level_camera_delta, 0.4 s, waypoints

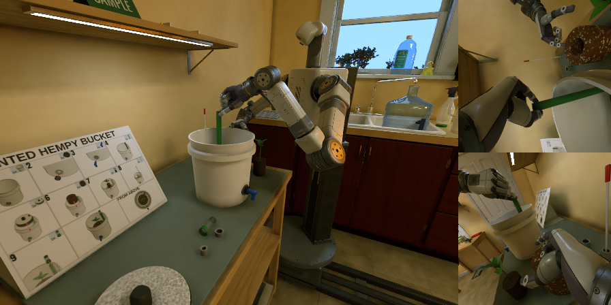R 65 291 1017, 34 46 -82, -87 -16 -46, 55, tips 15 -1 125, 15 94 125, 6 44 74, -10 40 66, -21 39 59. L -34 149 844, -78 61 -11, 14 1 -99, 6, tips 15 -31 124, 16 -59 125, 7 -45 62, -10 -42 56, -22 -42 51. Base. Camera 456, 0 34 94, 100 -1 0

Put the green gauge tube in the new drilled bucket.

R500500500i500499500m500500500r500500500l500500500 L500539501500500500494t503470488i506529486m500500501r500500500l500500500 B500500500
